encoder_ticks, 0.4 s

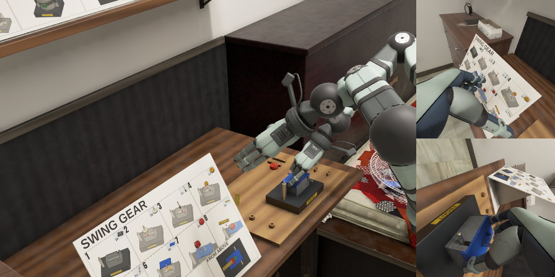R joints 125 40 46 124 18 10 -103, 471 -76 79, 45 -4 -89, 14 99 2, 51, tips 10 -3 104, 12 82 105, 5 37 53, -8 36 48. L joints 170 40 55 127 80 -10 77, 452 235 343, 65 -37 -66, -30 -93 23, 81, tips 13 10 103, 18 -89 104, 3 -89 105, -11 -90 102. Torso joints 647. Base. Camera 17 1098 882, 48 -74 -47, -86 -51 -7
3467,2498,2570,3463,2255,2163,872,51,10,-3,104,12,82,105,5,37,53,-8,36,48,3979,2500,2674,3497,2964,1932,2921,81,13,10,103,18,-89,104,3,-89,105,-11,-90,102,647,0,0,2048

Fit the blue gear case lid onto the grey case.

3439,2493,2560,3451,2240,2168,853,36,16,43,98,16,36,98,5,37,53,-8,36,47,3974,2498,2671,3489,2961,1934,2916,81,13,10,103,18,-89,104,3,-89,105,-11,-90,102,646,0,0,2048
